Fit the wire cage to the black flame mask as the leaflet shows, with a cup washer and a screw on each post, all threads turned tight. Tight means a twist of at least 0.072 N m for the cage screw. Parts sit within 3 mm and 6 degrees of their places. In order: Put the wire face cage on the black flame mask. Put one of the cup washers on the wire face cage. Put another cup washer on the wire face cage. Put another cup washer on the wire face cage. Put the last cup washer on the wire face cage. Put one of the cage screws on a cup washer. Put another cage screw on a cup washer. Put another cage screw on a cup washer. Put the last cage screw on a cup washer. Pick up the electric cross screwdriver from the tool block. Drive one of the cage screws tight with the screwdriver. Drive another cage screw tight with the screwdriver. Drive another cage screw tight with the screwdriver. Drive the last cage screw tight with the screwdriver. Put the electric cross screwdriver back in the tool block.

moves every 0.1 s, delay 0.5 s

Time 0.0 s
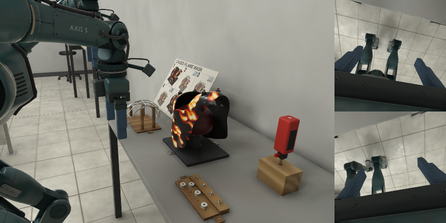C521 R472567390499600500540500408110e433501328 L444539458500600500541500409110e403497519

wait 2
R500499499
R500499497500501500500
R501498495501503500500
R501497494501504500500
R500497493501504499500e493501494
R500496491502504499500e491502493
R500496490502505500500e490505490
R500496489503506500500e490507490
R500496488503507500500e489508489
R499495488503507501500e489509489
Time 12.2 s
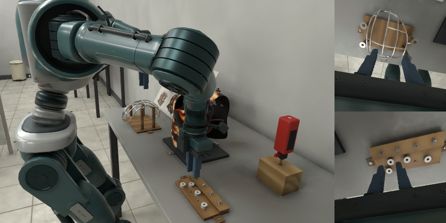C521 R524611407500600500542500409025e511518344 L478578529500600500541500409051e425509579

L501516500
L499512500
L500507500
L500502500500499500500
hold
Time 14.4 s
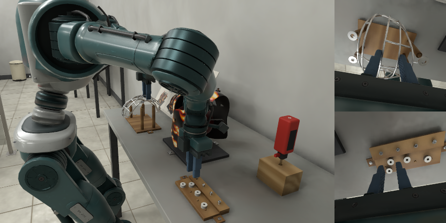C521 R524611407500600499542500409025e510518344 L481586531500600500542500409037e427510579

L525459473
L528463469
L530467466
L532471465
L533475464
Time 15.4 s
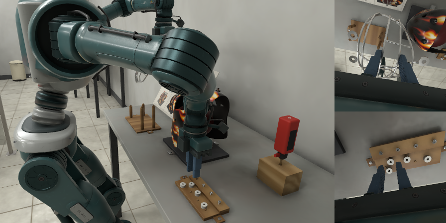C521 R524611407500600499542499409025e511518344 L505540505500600500542500409037e459487561

L535499461e526502455
L529507469e520505463
L521512478e515508473
L511510489e508506487
Le502502496
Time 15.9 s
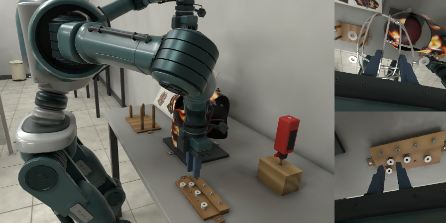C521 R524611407500600499542499409025e511518344 L524532484500600500542500409037e477482537

hold
L500499501500500501500
hold
hold
R499509499 L503513499
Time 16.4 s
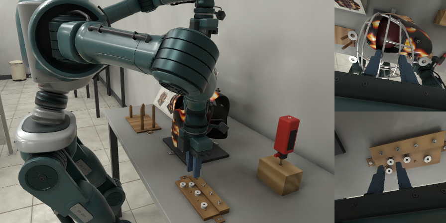C521 R524611407500600500542500409025e511518344 L535535471500600500541500409037e483485525

R499517499 L507526498499500500500
R499520499 L509533497
R499517500 L509531497499499501500
R499513499 L506528497
R500509500 L503525498
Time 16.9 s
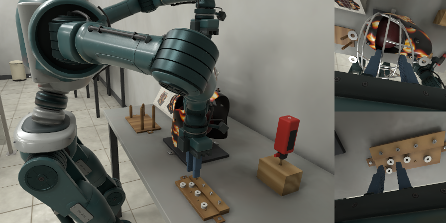C521 R524611407500600500542500409025e510518344 L535535471500600500542500409037e483485525

R500505500 L502520499
L500514500
L500506500
hold
L500499500
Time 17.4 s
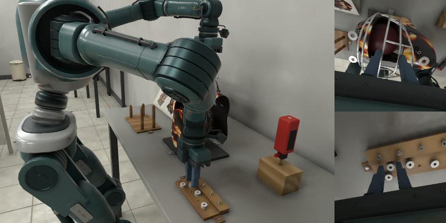C521 R523619407500600499542500409025e512522346 L539551470499600499542499409037e487494523

hold
hold
hold
L500500500
L500501500
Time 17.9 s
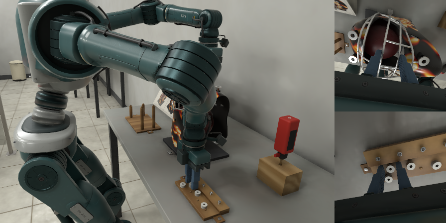C521 R523621407500600500542500409025e512522347 L539558469499600499542499409037e488497523

L500502501
L499503500
L499504500
L500504500
L500503500
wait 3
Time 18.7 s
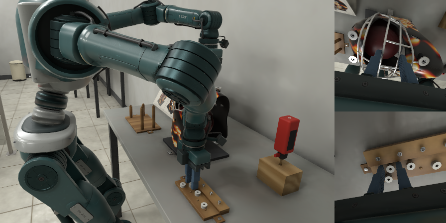C521 R523621407500600500542500409025e512522347 L539559470499600499542499409037e488498524

R500500500501500500475 L500500500499500500510
L500500500499500500509
R500500500500500500500
hold
R500497500 L500491500
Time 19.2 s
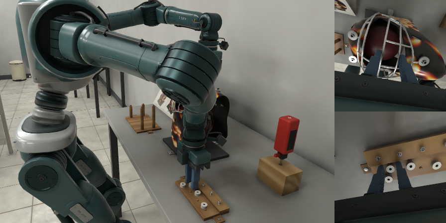C521 R523621407500600500542500409025e512522347 L539560470499600499542500409037e488498523

R500491500 L500475500
R500478500 L493469509
R501461501e493482490 L480476525501498500500e484481529
R501450503e492478489 L469487538501497500500e477484543
R501447504e492480490 L465496544500496500500e472490549
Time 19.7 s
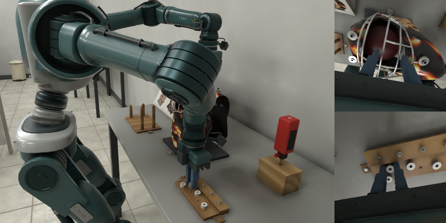C521 R523620407500600500542500409016e512522346 L539559470499600498542499409046e488498524

R502448505e493483493 L464502544500496500500
R504448507e496483497 L465504544500497500500
R506449511e501482503 L464506544501497501500
R507450513 L464508545501496501500
R508451516 L465508544501496500500
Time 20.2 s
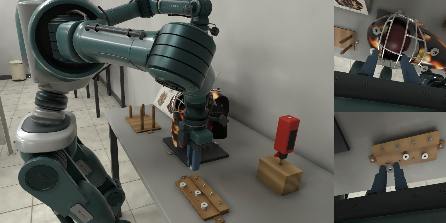C521 R524603408500600500542500409016e509516342 L530548481500600499545499411046e482490534

R509452519 L465508544500497500500
R512454523 L465508544500497501500
R514457527e514477525 L465509544501497501500e451511527
R515461531e515476530 L465509543501496500500e448512523
R517465535 L465509543501496500500e447516519
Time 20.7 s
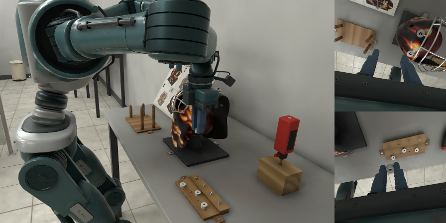C521 R527573414500600500542500409016e508504342 L509552507501600499551499414046e459491562

R519471538 L466509543500497501500e446519515
R522477541 L466510543500497501500e445521510
R522486543 L473508533501497500500e456517505
R521496542 L487504516
R518506534 L498500504
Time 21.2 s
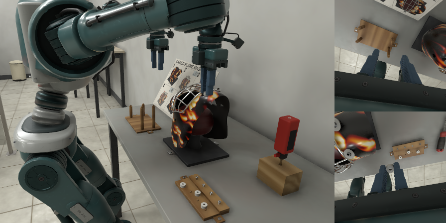C521 R534550429500600500542500409016e516493356 L490556530501600500557499418046e431499577

R513514522
R507513512
hold
hold
hold
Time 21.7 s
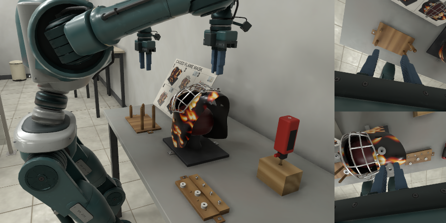C521 R545545450499600500542500409016e523489379 L479559544501600500559500420046e413505580

hold
R500509500
R500518500
R500519499
R499514499
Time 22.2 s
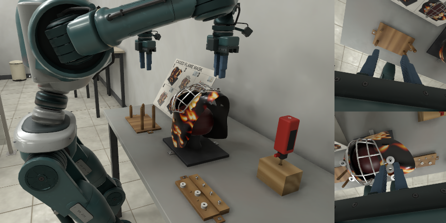C521 R547548453500600500542500409016e524491382 L479559544500600500559500420046e413505580

R499508500
hold
hold
R500499500
hold
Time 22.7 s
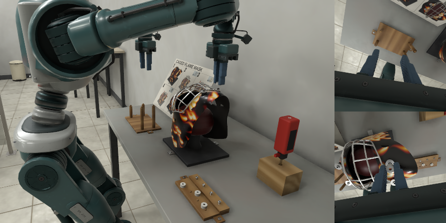C521 R547554453500600500542500409016e525494382 L479559544500600500559500420046e413505580

hold
R500501500
hold
R500503500
R500503500
R500504500
R500504500
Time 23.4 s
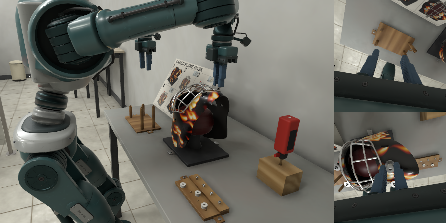C521 R547555453500600500542500409016e525494382 L479559544500600500559500420046e413505580

R500503500
R500502500
hold
hold
hold
